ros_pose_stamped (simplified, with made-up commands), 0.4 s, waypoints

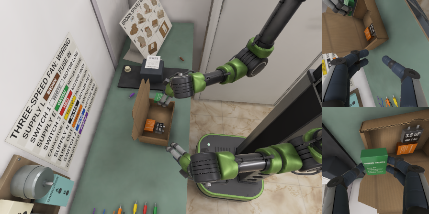R 499 -68 976, 43 -6 -90, 13 99 0, 43, tips 0 -30 145, 12 30 146, -12 30 146. L 427 200 988, 55 -55 -63, -47 42 -78, 29, tips 0 24 145, 12 -23 146, -12 -23 147. Base. Camera 425 430 1706, 9 -52 -85, -99 -12 -4
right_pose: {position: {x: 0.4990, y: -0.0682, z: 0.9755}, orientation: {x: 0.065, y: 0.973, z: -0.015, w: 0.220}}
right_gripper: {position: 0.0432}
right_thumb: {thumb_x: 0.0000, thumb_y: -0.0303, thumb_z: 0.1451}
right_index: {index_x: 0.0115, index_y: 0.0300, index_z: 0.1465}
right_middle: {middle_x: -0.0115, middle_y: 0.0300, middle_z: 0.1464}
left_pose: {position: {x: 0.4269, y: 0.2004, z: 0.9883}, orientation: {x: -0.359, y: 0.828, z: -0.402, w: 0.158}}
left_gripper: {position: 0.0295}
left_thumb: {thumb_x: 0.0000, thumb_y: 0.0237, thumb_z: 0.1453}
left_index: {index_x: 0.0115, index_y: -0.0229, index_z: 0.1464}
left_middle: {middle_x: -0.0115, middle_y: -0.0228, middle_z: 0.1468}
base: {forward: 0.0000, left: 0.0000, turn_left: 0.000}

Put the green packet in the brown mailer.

right_pose: {position: {x: 0.5068, y: 0.0406, z: 0.9495}, orientation: {x: 0.036, y: 0.974, z: -0.005, w: 0.223}}
right_gripper: {position: 0.0283}
right_thumb: {thumb_x: 0.0000, thumb_y: -0.0193, thumb_z: 0.1427}
right_index: {index_x: 0.0115, index_y: 0.0211, index_z: 0.1445}
right_middle: {middle_x: -0.0115, middle_y: 0.0211, middle_z: 0.1445}
left_pose: {position: {x: 0.4268, y: 0.2008, z: 0.9883}, orientation: {x: -0.359, y: 0.828, z: -0.402, w: 0.158}}
left_index: {index_x: 0.0115, index_y: -0.0230, index_z: 0.1463}
left_middle: {middle_x: -0.0115, middle_y: -0.0228, middle_z: 0.1467}
base: {forward: -0.0002, left: 0.0002, turn_left: 0.000}
